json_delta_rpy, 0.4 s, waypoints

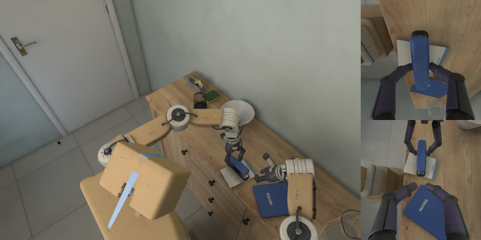R 510 -54 161, 0 53 -85, 100 0 0, 16, tips 0 -16 146, 0 16 146. L 510 82 78, -1 -25 -97, 100 -1 -1, 30, tips 0 23 146, 0 -23 146. Camera -1 -316 1131, 33 57 -76, 81 -58 -8

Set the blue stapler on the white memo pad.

{"right": {"position": {"x": 0.1, "y": 0.6, "z": -0.2}, "rotation": {"roll": -0.1, "pitch": 0.0, "yaw": 0.0}, "thumb": {"thumb_x": 0.0, "thumb_y": -0.2, "thumb_z": 0.1}, "index": {"index_x": 0.0, "index_y": 0.1, "index_z": 0.6}}, "left": {"position": {"x": -0.9, "y": -11.1, "z": -17.5}, "rotation": {"roll": -0.2, "pitch": -0.1, "yaw": 0.0}, "grip": 0.12, "thumb": {"thumb_x": 0.0, "thumb_y": -16.4, "thumb_z": -5.8}, "index": {"index_x": 0.0, "index_y": 23.2, "index_z": -8.9}}}
